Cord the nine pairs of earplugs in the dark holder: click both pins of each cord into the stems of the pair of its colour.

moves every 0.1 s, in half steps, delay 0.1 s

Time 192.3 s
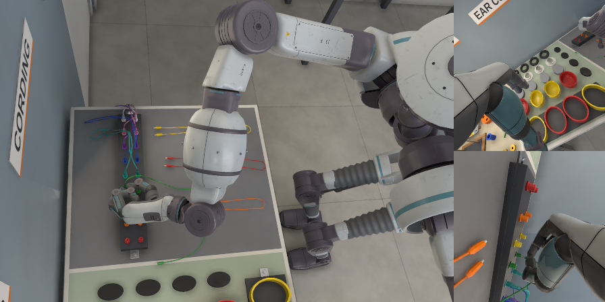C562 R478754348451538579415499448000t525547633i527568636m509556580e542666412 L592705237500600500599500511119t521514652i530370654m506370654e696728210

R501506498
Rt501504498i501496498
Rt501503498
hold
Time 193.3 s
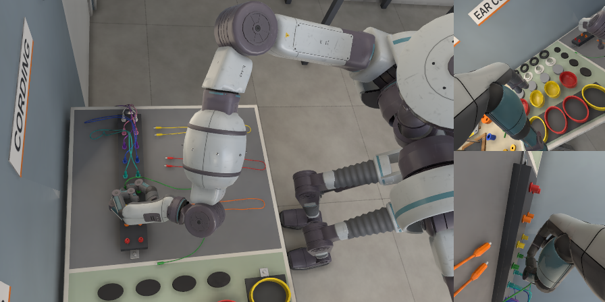C562 R479755348451538579415499448000t525547633i528568636m509556580e542667412 L593705237500600500599500511119t521514652i530370654m506370654e696728210

R500502500t502513494i502487493m500500501
R500504500t502514493i502487492m500500499
R500508500i503486492
R500512500t503516491i503484490m500500498
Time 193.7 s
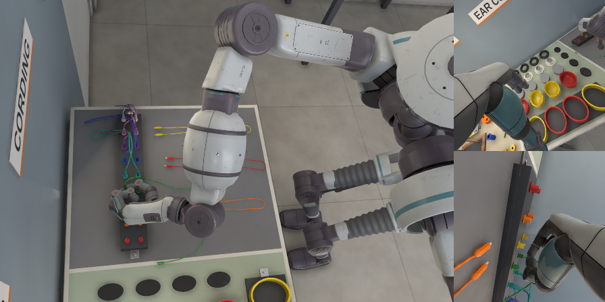C562 R479755348451538579415498448000t524548633i527568636m509555580e542667412 L593705237500600500599500511119t521514652i530370654m506370654e696728210

R503518499t504519489i504481487
R503522499t505521487i505479485
R503524499t506523485i505476482
R502520501t507525483i506474480
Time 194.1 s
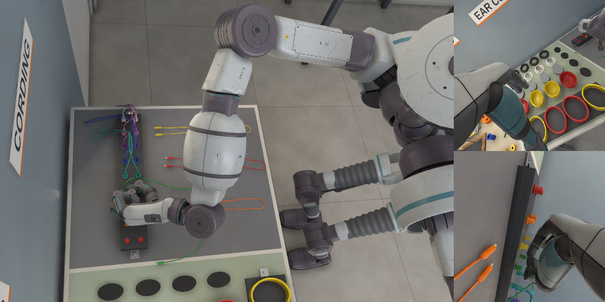C562 R479757348451538579415498448000t522548633i527568636m509555579e542668411 L593705237499600500599501511119t521514652i530370654m506370654e696728210

hold
hold
hold
hold
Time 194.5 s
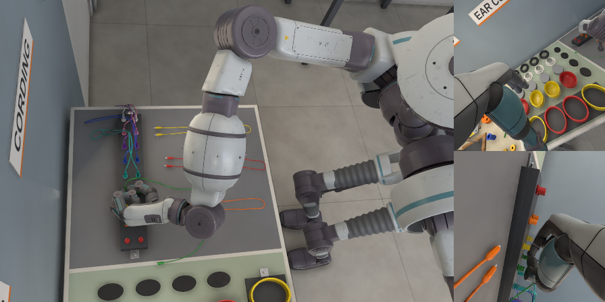C562 R479758348451538579415498448000t522548633i527568636m509555579e542668411 L593705237500600500599500511119t521514652i530370654m506370654e696728210

R500514500
R502516501
R502518501
R503520499
hold
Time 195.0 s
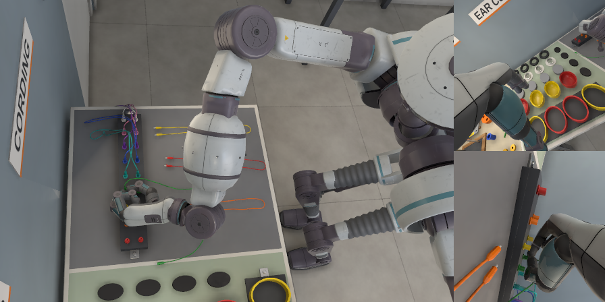C562 R479758348451538579415498448000t522548633i527568636m509555579e542669411 L593705237499600500599501511119t521514652i530370654m506370654e696728210

R502520501
hold
hold
R502510501t503513493i503486492
R502502501t500500499i500499500
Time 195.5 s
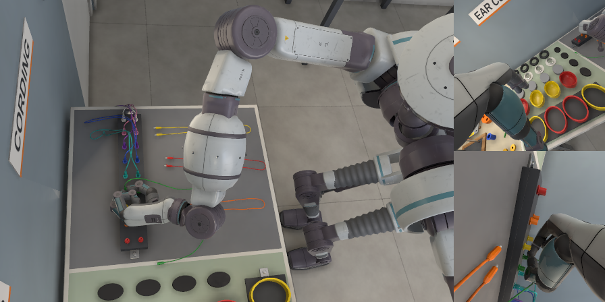C562 R479758348451538579415498448000t522548633i527568636m509555579e542668411 L593705237499600500599501511119t521514652i530370654m506370654e696728210

R500500500t500499500i500501500
Rt500499500
Rt500499500i500502500
Rt500498500
